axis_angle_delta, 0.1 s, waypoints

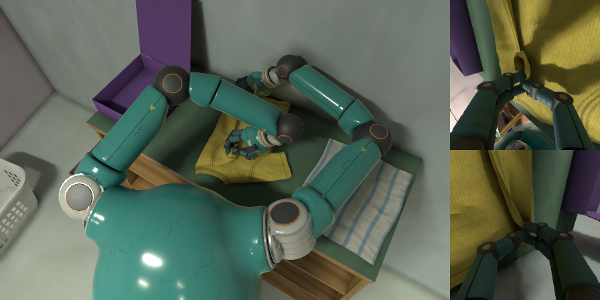R 589 -37 878, 14 65 -75, 13 74 66, 0, tips 0 -4 141, 12 7 144, -12 4 144. L 375 -54 880, 13 65 -74, -27 -70 -66, 0, tips 0 4 141, 12 -7 145, -12 -6 144. Base. Camera -194 -193 1758, 53 15 -83, 19 -98 -6

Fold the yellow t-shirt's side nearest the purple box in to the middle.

right position: 0.1 0.4 0.4; thumb: 0.0 -0.1 0.0; index: 0.0 -0.1 -0.1; middle: 0.0 0.1 -0.1
left position: 0.2 0.2 0.4; rotation: -0.59 0.79 -0.16 0.6; thumb: 0.0 0.1 0.0; index: 0.0 0.1 -0.1; middle: 0.0 0.1 -0.1
base: 0.0 0.0 0.0
